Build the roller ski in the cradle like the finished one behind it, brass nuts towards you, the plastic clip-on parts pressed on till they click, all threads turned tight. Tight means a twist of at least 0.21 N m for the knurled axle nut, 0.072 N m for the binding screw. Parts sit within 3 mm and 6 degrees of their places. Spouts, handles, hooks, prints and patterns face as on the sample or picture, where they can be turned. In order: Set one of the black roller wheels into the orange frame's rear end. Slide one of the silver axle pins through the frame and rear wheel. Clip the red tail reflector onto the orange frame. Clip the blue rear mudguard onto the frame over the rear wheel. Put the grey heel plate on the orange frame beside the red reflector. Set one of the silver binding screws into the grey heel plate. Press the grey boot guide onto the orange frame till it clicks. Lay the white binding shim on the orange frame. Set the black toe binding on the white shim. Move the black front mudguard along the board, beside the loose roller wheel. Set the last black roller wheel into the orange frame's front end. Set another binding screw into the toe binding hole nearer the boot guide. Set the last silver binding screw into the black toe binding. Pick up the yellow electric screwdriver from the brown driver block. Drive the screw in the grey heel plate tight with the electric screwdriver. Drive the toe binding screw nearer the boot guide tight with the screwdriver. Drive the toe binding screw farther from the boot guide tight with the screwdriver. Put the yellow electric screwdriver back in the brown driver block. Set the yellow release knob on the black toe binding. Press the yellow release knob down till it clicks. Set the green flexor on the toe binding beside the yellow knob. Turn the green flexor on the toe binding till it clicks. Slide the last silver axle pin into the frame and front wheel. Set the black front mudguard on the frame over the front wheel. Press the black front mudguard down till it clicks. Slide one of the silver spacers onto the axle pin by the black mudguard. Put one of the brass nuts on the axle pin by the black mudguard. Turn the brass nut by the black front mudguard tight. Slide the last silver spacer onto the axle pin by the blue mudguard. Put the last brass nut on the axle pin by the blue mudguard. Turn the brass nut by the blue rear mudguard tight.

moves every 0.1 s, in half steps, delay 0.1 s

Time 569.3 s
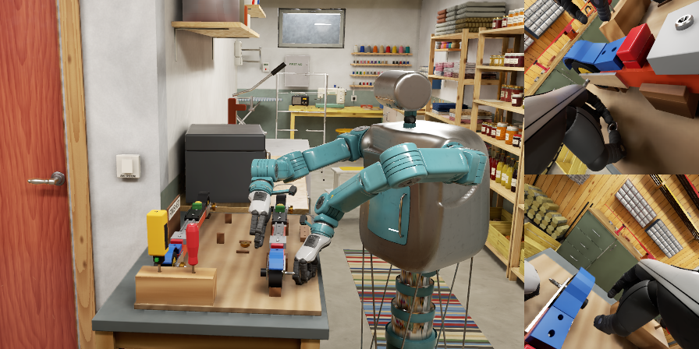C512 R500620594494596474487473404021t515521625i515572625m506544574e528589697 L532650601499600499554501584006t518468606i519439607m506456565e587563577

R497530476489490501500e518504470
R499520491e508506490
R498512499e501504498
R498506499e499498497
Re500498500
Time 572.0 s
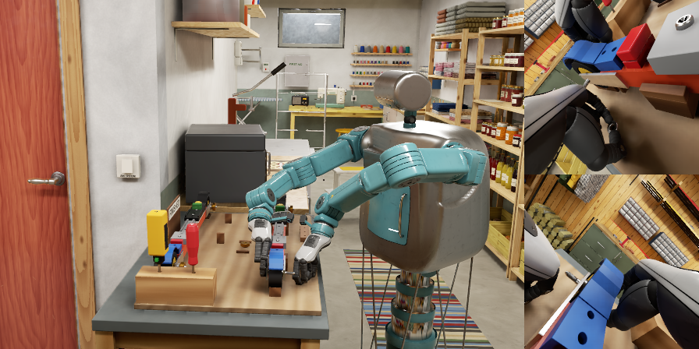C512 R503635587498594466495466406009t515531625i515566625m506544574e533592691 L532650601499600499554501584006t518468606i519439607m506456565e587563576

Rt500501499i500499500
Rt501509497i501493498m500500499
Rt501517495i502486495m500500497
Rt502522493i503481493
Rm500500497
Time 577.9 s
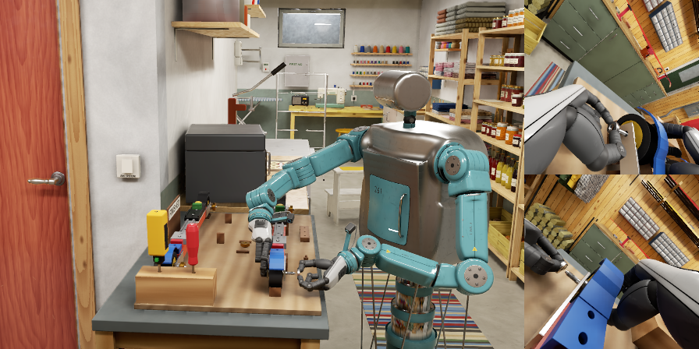C512 R503635587498594466495466406006t516533624i516563625m506545563e533592691 L524637586400501505504458591007t517469606i518439607m506456565e641640592

hold
L498500499e500506513
Le500508519
L496502499
L492500498e494508517
L490500499e491510522
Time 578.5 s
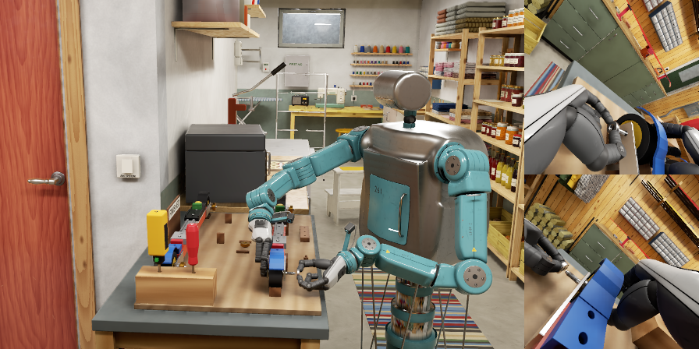C512 R503635587498594466495466406006t516533624i516563625m506545563e533592691 L524637586400501505504458591007t517469606i518439607m506456565e641641594

L487502502e489508522
L487500500e487506519
L492500499e492506518
L494500500e494506517
hold
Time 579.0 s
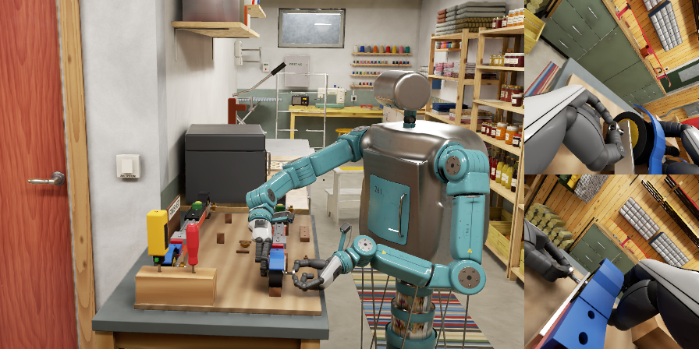C512 R503635587499594466495466406006t516533624i516563625m506545563e533592691 L521637586400501505504458591007t517469606i518439607m506456565e639643600

hold
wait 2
L498500499
L494500500e495506515
L489500501e488508523
L485500499e486506523
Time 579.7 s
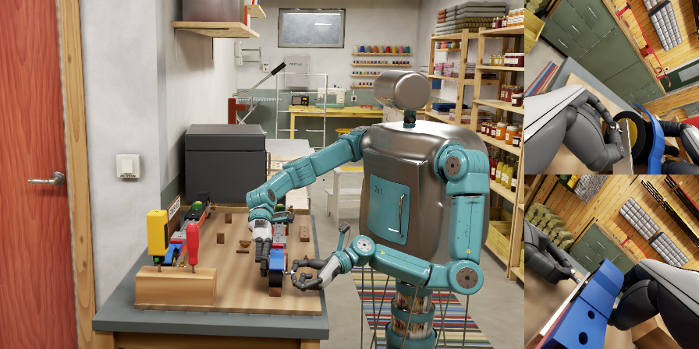C512 R503635587499594466495466406006t516533624i516563625m506545563e533592691 L520637586400501505504458591007t517469606i518439607m506456565e638644602

L485498501e486504518
L489500501e490504518
L496502501
hold
L501502498
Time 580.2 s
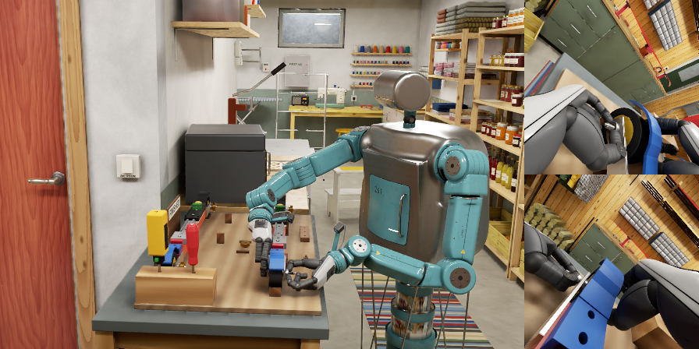C512 R503635587499594466495466406006t516533624i516563625m506545563e533592691 L517637586400501505504458591007t517469606i518439607m506456565e635645607

L499500497
hold
L498498499
Rt502519493
L497500501
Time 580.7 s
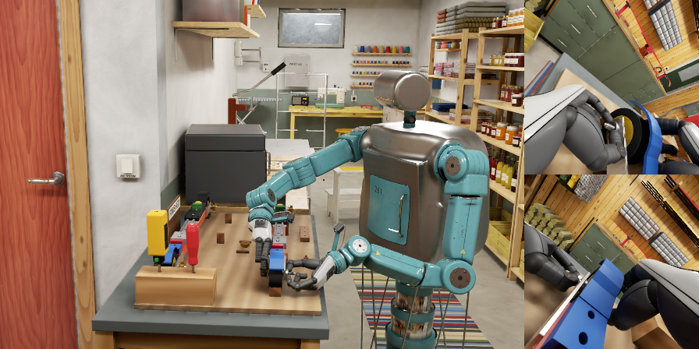C512 R503635587499594466495466406006t516533624i516563625m506545563e533592691 L517637586400501505504458591007t517469606i518439607m506456565e635645606

hold
hold
hold
Rt501510497i501491497 Lt500499500i501502499
Rt500500501i500499500 Lt500501500i500501500
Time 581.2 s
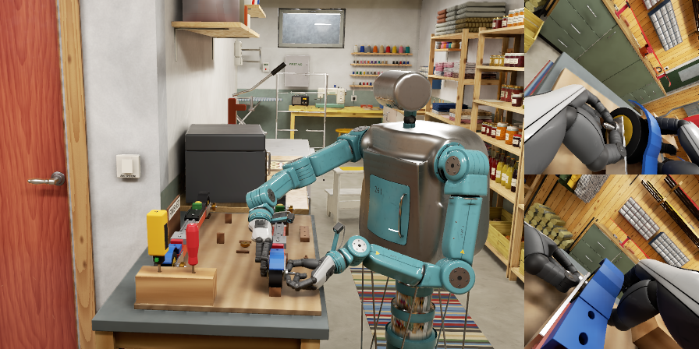C512 R503635587499594466495466406006t515533624i516563625m506545563e533592691 L517637586400501505504458591007t517469606i518439607m506456565e634645607

Rt500499500i500501500 Li500499500
Rt500499500i500502500 Lt500502500i500498500
Rt500499499i500502500 Lt500503500i500497500
Rt500498499i500503500 Lt500503501i500496500
Rt501491499i500507500m500499504 Lt499508501i498492500m500501504
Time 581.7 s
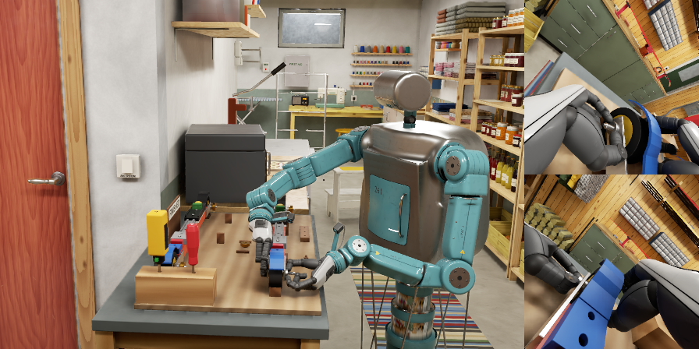C512 R504635587499594466495466406010t515530624i515566625m506545563e533592691 L517637586400501505504458591010t517471606i518437607m506456565e634645607

Rt501489500m500499506 Lm500500506
Rt501489500i500504500m500500507 Lt500506500i499495500m500500506
Rt501492500m500500506 Lt500504500m500500505
Rm500500506 L504500499m500501504
Rt501498501 L511500499
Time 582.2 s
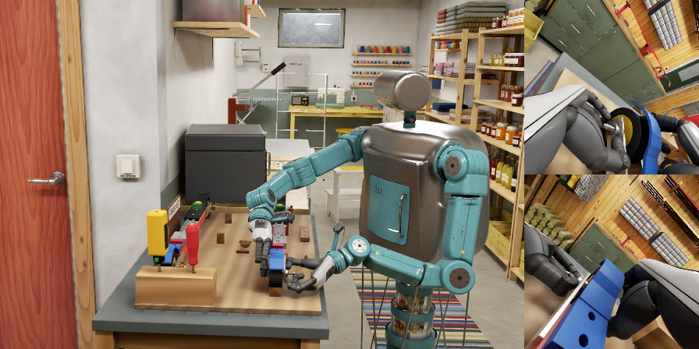C512 R503635587499594466495466406025t515518624i515572625m506544571e533592691 L517637586400501505504458591021t516479606i517429607m506456572e634645607

L523502499t500498500m500500502
Rt501502501 L537500497e534506518
L543494497t500497500e539506521
Rt500504500 L540486499e535504516
L530480497e522502509
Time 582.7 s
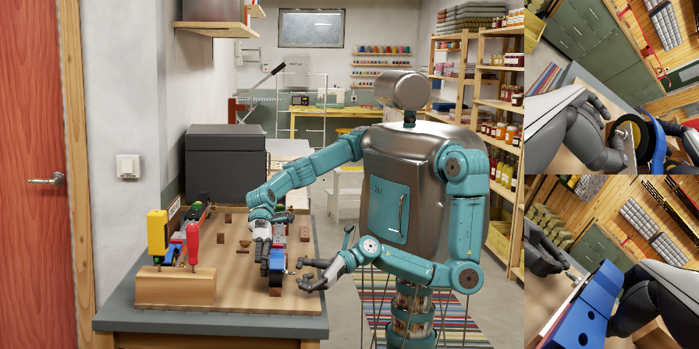C512 R503635587499594466495466406025t516518625i515572625m506544574e533592691 L525636586400501505504458591020t516478607i517429607m506456574e641646609

Rt500504500 L515476499e510502503
L506482500e501500498
Le499500497
L500498500
hold
Rt500501499
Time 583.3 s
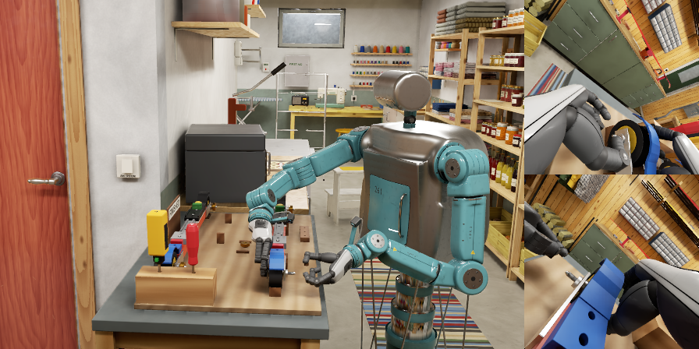C512 R503635587499594466495466406021t515522625i515572625m506544574e533592691 L528632585400501505504458591019t516477607i517429607m506456574e644646610

hold
hold
R502500501
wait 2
Rt501499501
hold
Rt501498501
R500498500 Li500500501
Lt501502503i500497506m500500504
Lt501511513i501486515m499496522
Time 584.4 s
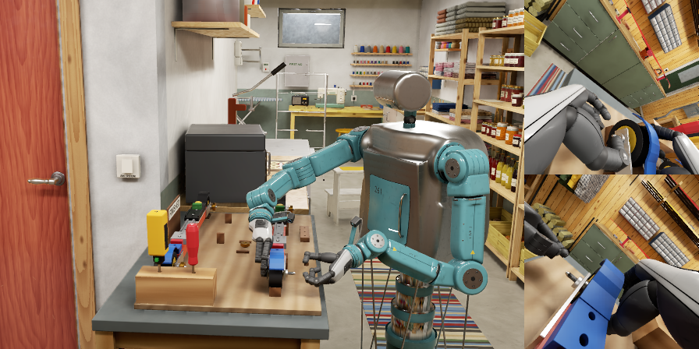C512 R504635587499594466495466406022t515521625i515572625m506544574e532592691 L528632585400501505504458591019t516477607i517429608m506456574e644646610

Lt502524517i503474516m498473543
Rt502500500 Lt498531513i505472511m500448546
Lt499525505i505482503m501443529
Lt498513500i505493500m502462509
Lt499505499i503497499m501481500
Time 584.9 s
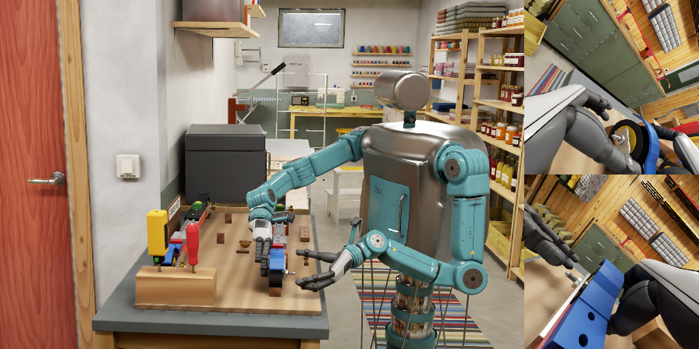C512 R504635587499594466495466406022t515521625i515572625m506544574e532592691 L528632585400501505504458591093t516509624i522397625m506406626e644646610

hold
Lm500496500
Re497490501
Rt501500499e494480500
Re494474500
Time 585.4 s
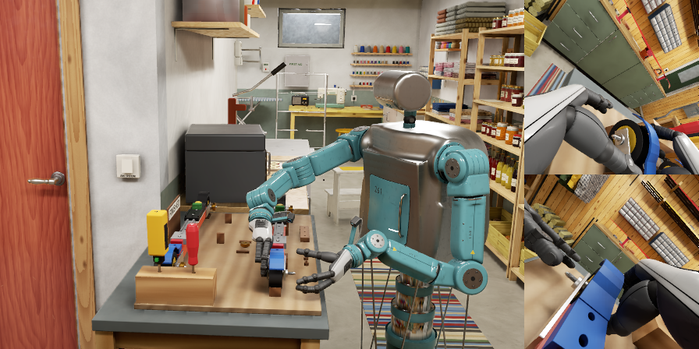C512 R504635587499594466495466406022t515521625i515572625m506544574e532591691 L528632585400501505504458591096t516512623i524396625m506394625e644646610

Re494474500
Re494472498
Re497472497
Re499474496 L500498500
Re500476494
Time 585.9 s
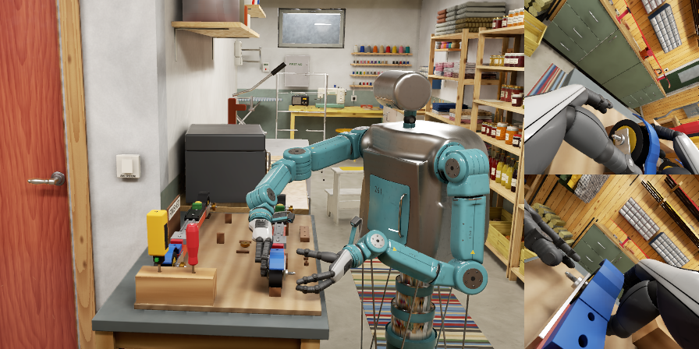C512 R504635587499594466495466406021t515521624i515572625m506544574e531584691 L528632585400501505504458591096t516512623i524396625m506394625e644646610

Re500478494
Rt502500501e502478492
R502500501t501500501
Re502482492
hold
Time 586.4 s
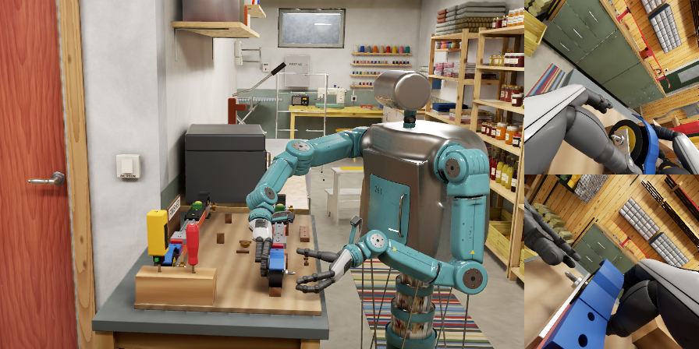C512 R504635587498594466495466406022t515521624i515572625m506544574e531579689 L528632585400501505504458591096t516512623i524396625m506394625e644646610

hold
hold
R498492499 L500490500496502499500t500498500i500502500m500502500
R494482500 L501478498492508498500t500493501i500507500m500508500
R487464506501500498500 L501458496485516493500t500488501i500510500m500512500
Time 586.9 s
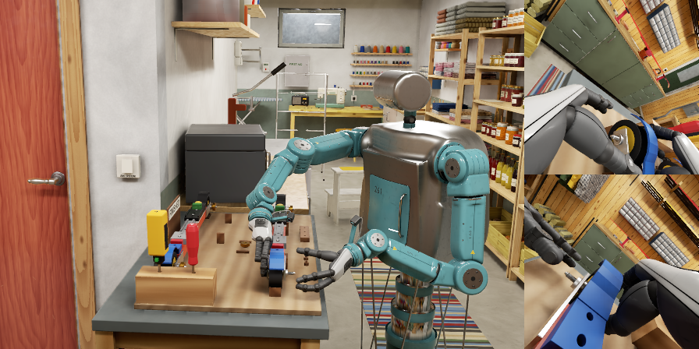C512 R503634587499594466495466406022t516521625i515572625m506544574e531577689 L528631585400502506505460591096t516511623i524399626m506395625e644646609

R483452520501498496500t500501500 L499442496478520491500t500485501i500508499m500512500e497474419
R484444543501496492500t499500500e463472555 L499432497474524489500t499487500i500509499m500512500e493464407
R488442568498496487500e450478582 L497432501474526489500t499488500i500511500m500512500e490456408
R489442585497494482500e451484600 L492446512472526489500t500487500i500512500m500512500e486456422
R490442594498492480500e459492600 L485464527472526489500t500494500i500511500m500512500
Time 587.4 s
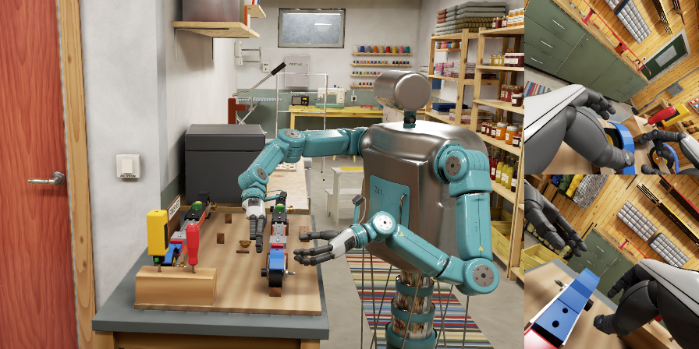C512 R500621598506594466494466406021t515521625i515572625m506544574e524571699 L527616586404514524521478595063t515492624i523415625m506414625e643639590

R492444596498492480500 L477486543472526489500t500496500i500505500m500505500
R492444596499492479500 L472498554474526489500t500497500i500504500m500505500
R492444596499490479500 L470506560475526487500
R492444596499490479500e489502578 L470508560473526487500t500501500i501500500m500501500
R494444597499490479500e493510573 L469508561472526489500t500496500i500503500m500503500
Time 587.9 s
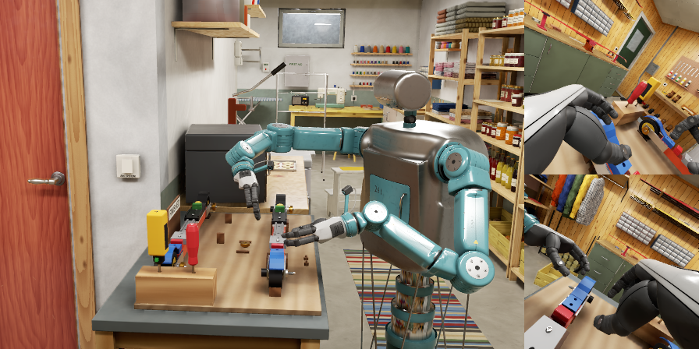C512 R499606623525590465495465406021t515521625i515572625m506544574e517568724 L521614599414532540542498591046t515484625i523423625m506423625e635632580

R494446597501492479500e498510569 L469506563472526489500t500499500i500501500m501500500
R494446597502496482500e501498568 L469506563474526489500t500497500i500502500m500502500
R494444595502500486500e507484574 L469508561474526489500i500499500m500499500
R496444596506510494500e516470587 L469508561473526487500
R496442596510522503500e525456597 L469504561472526489500
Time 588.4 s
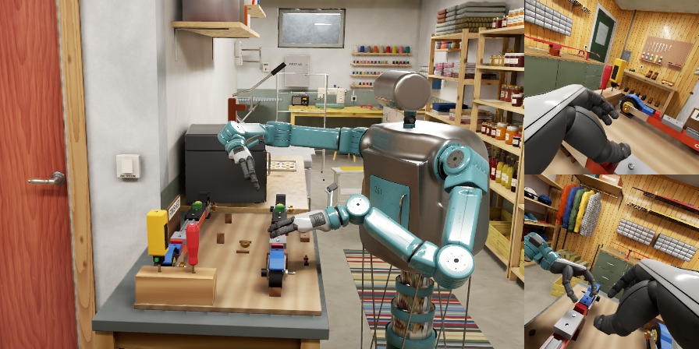C512 R497591648538586466492467406021t515521625i515572625m506544574e516568744 L514617616429551548562514577043t515482625i524424625m506425625e622628578

R500442597512530508500 L471506562474526489500
R500442595513532511500 L472508558474528489500
R499442594513534511500 L472506552474528489500
R497442594513534511500 L474504546474528489500
R499442594515534511500 L476504547476528490500e448460500
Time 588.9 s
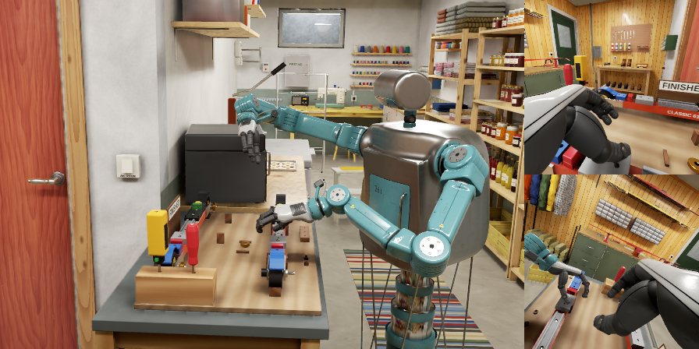C512 R496575673521592467468475409021t515521625i515572625m506544574e526557769 L507620631447569549581523554044t515482625i524424625m506424625e608620579

R499442592515534511500e548476558 L477504545476528490500
R499442592515534511500 L477504545474528489500
R500444590515532511500 L477504545474528489500
R500458582515534511500 L476506547476528490500
R499480567515534513500 L476504547476528490500
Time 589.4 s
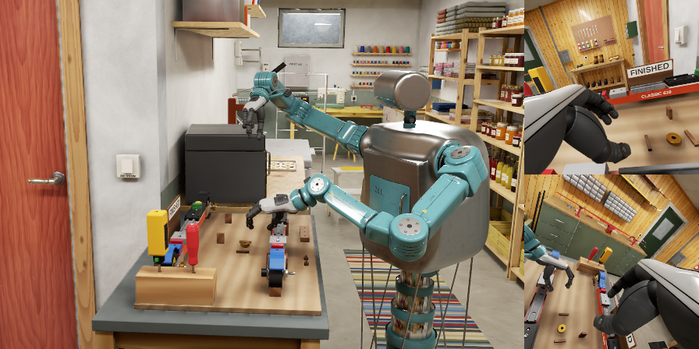C512 R496561698502597476444481420021t515521625i515572625m506544574e538553784 L501622643466584542593524526044t515482625i524424625m506424625e594609581

R499514542515532513500 L476504547474528489500
R502542520513530511500 L478504548474528489500
R503544505510522508500 L478506548475528492500
R500534500507514504500 L476506547475526492500
R500518500 L476506547476526490500
